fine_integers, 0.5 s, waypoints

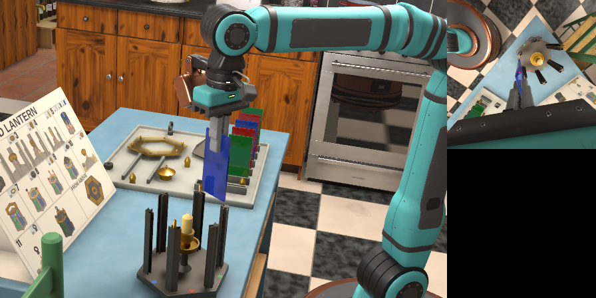R 563 91 287, 0 0 -100, 83 56 0, 4. Camera 789 1118 731, -21 -89 -39, -98 19 8
56263,9051,28711,14757,27732,14,351

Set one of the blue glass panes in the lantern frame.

56301,9092,27749,14760,27732,7,0
